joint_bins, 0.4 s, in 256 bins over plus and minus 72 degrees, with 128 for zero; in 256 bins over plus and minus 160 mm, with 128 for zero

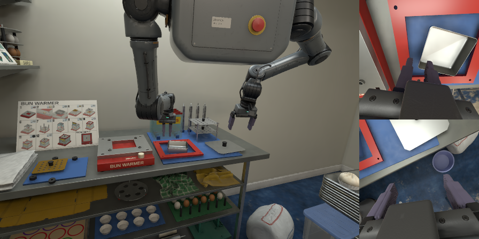R joints 74 56 -119 136 -55 -55 157, 296 -225 217, 34 1 -94, 0 -100 -1, 94. L joints 10 -2 -14 81 1 -92 11, 481 136 112, 0 0 -100, -3 -100 0, 26. Torso joints 674. Base. Camera -614 198 482, 96 -12 -25, -11 -99 5

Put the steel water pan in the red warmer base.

128 128 128 128 128 128 128 255 132 127 127 122 126 129 126 71 128 128 128 128
